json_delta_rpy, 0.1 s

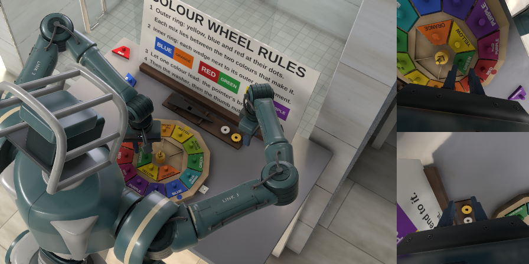R 544 -212 65, 0 0 -100, -100 1 0, 38. L 322 32 58, 0 1 -100, -60 80 0, 27. Base. Camera -296 -528 1401, 47 28 -83, 56 -83 4

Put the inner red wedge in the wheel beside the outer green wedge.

{"left": {"position": {"x": 4.3, "y": 24.4, "z": 3.3}, "rotation": {"roll": -0.2, "pitch": 0.0, "yaw": 3.3}}}
